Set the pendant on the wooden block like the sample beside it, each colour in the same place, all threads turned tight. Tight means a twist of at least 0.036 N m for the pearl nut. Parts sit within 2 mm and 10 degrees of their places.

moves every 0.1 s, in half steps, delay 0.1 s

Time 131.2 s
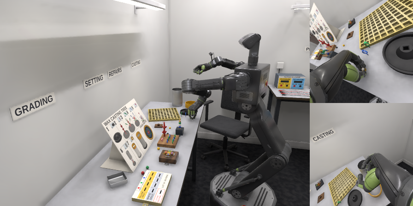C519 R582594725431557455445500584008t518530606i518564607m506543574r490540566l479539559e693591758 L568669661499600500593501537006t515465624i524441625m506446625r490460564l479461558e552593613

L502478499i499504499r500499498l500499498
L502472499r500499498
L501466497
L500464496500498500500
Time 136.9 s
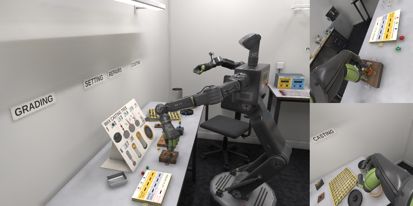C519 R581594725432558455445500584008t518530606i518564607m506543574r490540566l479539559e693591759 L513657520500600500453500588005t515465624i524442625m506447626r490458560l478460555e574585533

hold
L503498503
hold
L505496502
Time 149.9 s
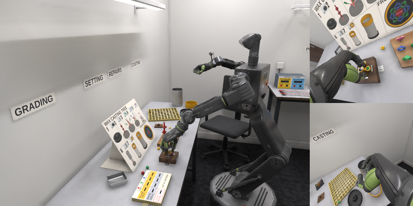C519 R581594725432558455445500584008t518530606i518564607m506543574r490540566l479539559e693591759 L514658519501600500599499511018t515468625i524438626m507432627r490459564l479461559e605576516

L502496499498448501500m499507498
L504498498500430500500
L505500497500410500500m499509497e463524510
L506500495497394499500i501498500m499511496
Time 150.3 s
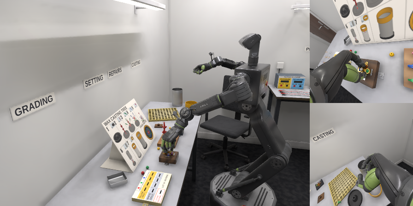C519 R581594725432558455446500584008t518530606i518564607m506543574r490540566l479539559e693590759 L513658521499600501582500557018t515468625i523440625m507431628r490459566l479461560e600578517

L510500493497384497500m498513495
L516500491497378497500m497515494
L522500490498374496500m496516494
L526500490499374494500m495517493
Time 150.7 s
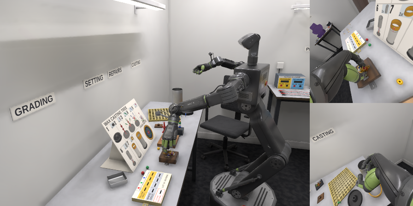C519 R581594725432558455446501584008t518530606i518564607m506543574r490540566l479539559e694590759 L510657521497600501525500597018t515468625i524438625m510431627r490459566l479461560e587582523

L513496500501378497500
L515500504500386496500t500494500i498503501m500502500
L511502510501402497500m501499501
L511504515503412497500t501494500i498504501
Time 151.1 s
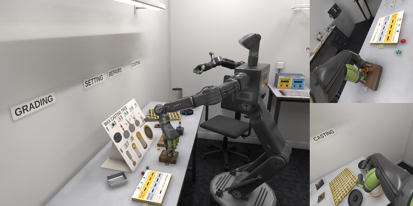C519 R581593724432558455445500584008t518530606i518564607m506543574r490540566l479539559e694590758 L512657518498600498434500575012t514467625i526442625m506438626r490459566l479461560e568588539

L511506515504438498500t501493499i498496500
L507504510504472500500t501494499
L506506508504514498500t500498499i500498501m500502499
L505506506504550498500t501495498i499503501m500503499r500500499l500500499
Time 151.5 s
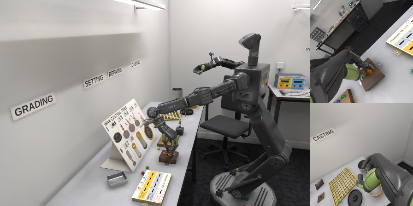C519 R581594725432558455445500584008t518530606i518564607m506543574r490540566l479539559e694590759 L513657519499600498412500548006t515462625i524444624m506438626r490459566l479461560e563591546

L505508506504572498500t500491497i499505500m500505498r500500497l501500497
L505508506504588498500t500488496i498506498m500505498
L504508505503606497500m500503499r500500497
L505506502503616497500r500500497l501500497e574476435
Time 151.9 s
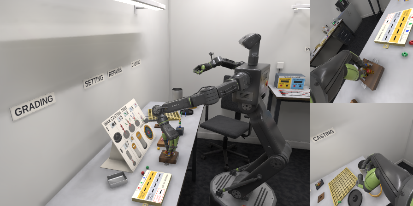C519 R582594725432557455445500584008t518530606i518564607m506543574r490540566l479539559e693590759 L513658520499600499452501588005t516462625i523445625m506440625r490459563l479461557e575586532

Re497506499 L507504501503620497500t499488496e587478436
L507502501504622498500t497488496r500500497
L507502501504622498500t494489496i499510497m500499500r500500497l500500498
L503504503504618498500t493490496m500502499l500500498e584480462
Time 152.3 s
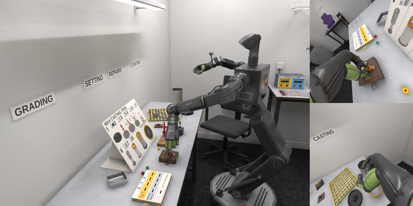C519 R582593724431557455445500584008t518530606i518564607m506543574r490540566l479539559e693591759 L514658519499600499537501593006t520462625i522439627m506442624r490460560l479461554e594580520

L501506506504612498500t491490496r500499497l500499498
L498506510504600498500t501490497
L501502506502578499500t507494498l500499499
L502500510503558501500t505494499r499499499l500499499
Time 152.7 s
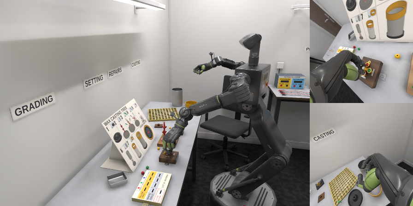C519 R581593724432558455445500584008t518530606i518564607m506543574r490540566l479539559e693591758 L514658518501600499590500543000t511456622i524440627m506443624r491459557l479460552e604576516

L503502512503552501500t504494498
L503502512502550499500r499499499l500499499
L503502512502548499500
L503504512502550499500e510542493
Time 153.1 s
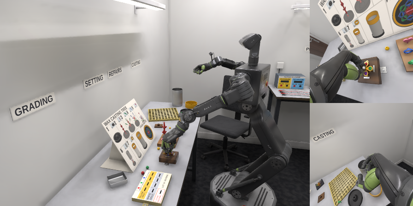C519 R582593724432558455445500584008t518530606i518564607m506543574r490540566l479539559e693591758 L513658518500600499600500508000t512456622i523440627m506443624r490458556l478459551e605575516

L504502509502552499500e514562492
L504502509502554499500
L504502509502554499500
L503502507501562497500
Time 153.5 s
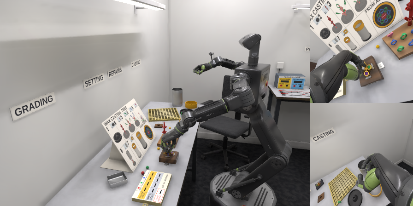C519 R582594724432558455445500584008t518530606i518564607m506543574r490540566l479539559e693591759 L513658518500600500596500472000t509455622i524440627m506443624r490458556l478459551e606586515

L505502506501580497500
L505500506502586499500
L504498505503560501500
L506498504
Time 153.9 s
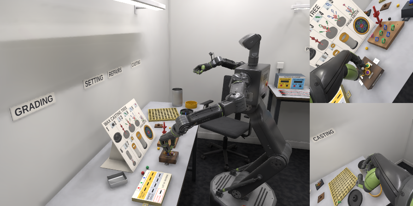C519 R581594725432558455445500584008t518530606i518564607m506543574r490540566l479539559e693591759 L513658519500600500568500427000t507455621i524442626m506444623r490458556l478459551e595592520

L508498503500506500500
hold
hold
L507498501500498500500t509496500i499507498r500499500l500500501
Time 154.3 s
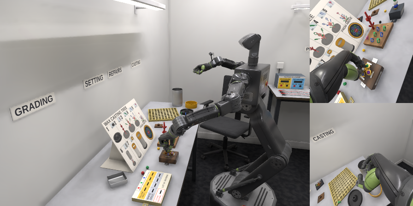C519 R581594725432558455445500584008t518530606i518564607m506543574r490540566l479539559e693591759 L513658519500600500564500424000t507455622i524443626m506443624r490458556l478459551e595592520

L505498502500492500500t508502501i500503498m500499500r500501504l501501503
L507500501499460498500t507510502i500498499m500496501r500502508l501502507
L508500503499428498500t507512502i500496499r500501506l500502504
L510498502501420502500t508511502i499496499m500497501r500500503
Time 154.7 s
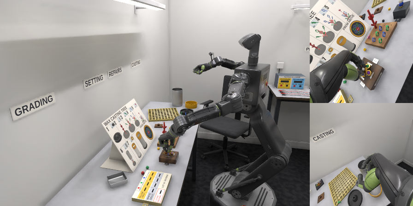C519 R581594725432558455445500584008t518530606i518564607m506543574r490540566l479539559e693591759 L513658519501600499578499438005t509461623i524441626m506441624r490459562l479460556e602590517

L503494503500432504500t506506501i499497500r500500502l500500502
L501496502501444502500t502502500i500499500r500500502
L501498502501448502500t500499500r500500502
L503498501501448502500r500500502l501500502
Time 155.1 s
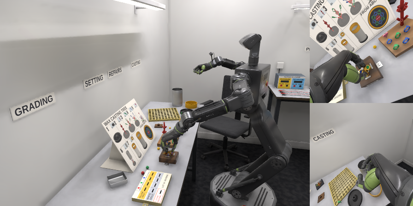C519 R582594725431557455445500584008t518530606i518564607m506543574r490540566l479539559e693591759 L513658519501600500598499481016t516469624i524438625m506438625r490459564l478461558e606581515

L503496503500448500500e494460505
L502498504500450500500t499500500
L501498502501452502500
L501496502501450502500
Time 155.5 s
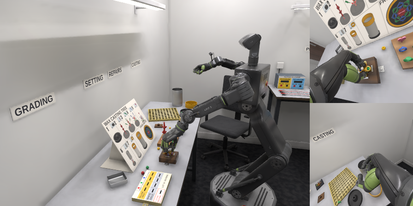C519 R582594724432558455445500584008t518530606i518564607m506543574r490540566l479539559e693591759 L514658519501600500599499514015t516468624i524438625m506438625r490459566l479461560e605575516

L503496501500446500500e494512501
L501498502498428501500
L501498502498408501500
L501496502498394501500
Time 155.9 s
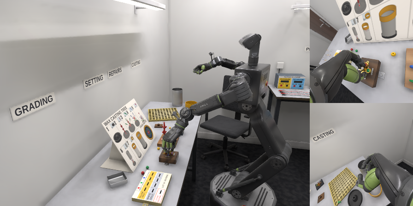C519 R582593724431557455445500584008t518530606i518564607m506543574r490540566l479539559e693591759 L514658520500600500579500561015t515468624i524439625m506438625r490459566l479461560e599578518

L501496502498384501500
L501498502498380501500
L501496502498380501500
L501496502500382500500
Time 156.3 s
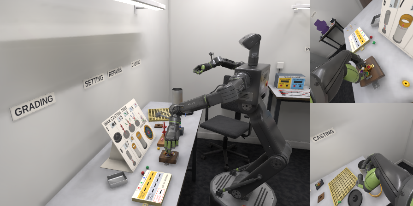C519 R581594725432558455445500584008t518530606i518564607m506543574r490540566l479539559e693591759 L513658520499600500506500600015t515468624i524438625m506438625r490459566l479461560e582583527

L502496504500382500500t500498500i500501500m500502500
L503498503500390500500t500496500i500504500m500505500
L503498503500406500500
L503496501500420500500t500496500i500504500m500505500e448520568
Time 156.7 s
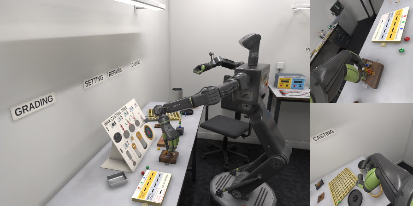C519 R581594725432558455445500584008t518530606i518564607m506543574r490540566l479539559e693591759 L513658520500600500437500577012t515467624i524439625m506440625r490459566l479461560e570588537

L504496500500448500500t500496500i500499500m500505500
L503496501498482501500t500501500m500505500
L504500498500524500500t500499500i499501500m500501500
L505500496500558500500t501495498i499504499m500500499r500500499l500500499
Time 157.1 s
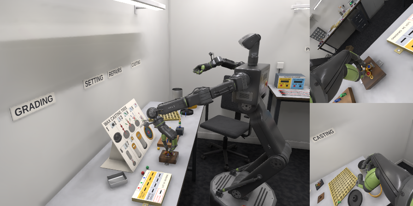C519 R581594725432558455445500584008t518530606i518564607m506543574r490540566l479539559e693591759 L513658520500600500413501549006t515465625i524440625m506447625r490459566l479461560e564590545

L505500497500576500500t501490497i499507498m500502498r500500497l500500497
L504500500500590500500t502487496i499507498m499503498
L502498499502606499500r500500497
L502498499502616499500r500500497l501499498
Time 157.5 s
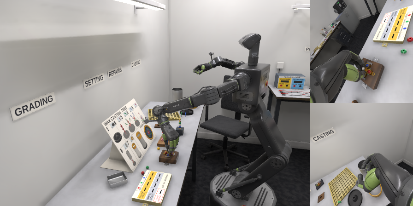C519 R582594725432557455445500584008t518530606i518564607m506543574r490540566l479539559e693591759 L513659520500600499457501590002t515462624i524441626m506449623r490459563l478461557e576585531

L503500501502618499500t502491497i498508498l501499498
L503500501502618499500t502491497r500500497l501499498e585480446
L503500501502616499500i498509497m500501500l500500498
L503502501503612501500r500499497l500500498
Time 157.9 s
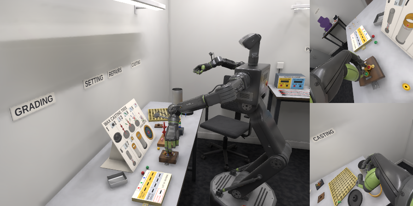C519 R582594725432557455445500584008t518530606i518564607m506543574r490540566l479539559e693591759 L513658519500600500543500590001t514461623i524440626m505450623r490459560l479460555e594580520

L503502501502606499500
L503500503502592499500r500499497l500499498
L502500504502568499500
L502502504502550499500
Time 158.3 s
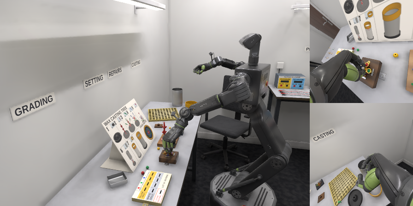C519 R582593724432557455445500584008t518530606i518564607m506543574r490540566l479539559e693591758 L514658519500600499589500545001t514461623i524440626m505450623r490458558l479460553e603576517

L502502504502546499500r500499499l500499499
L502502504502544499500
L502500504502544499500e503520497
L502500504502548499500
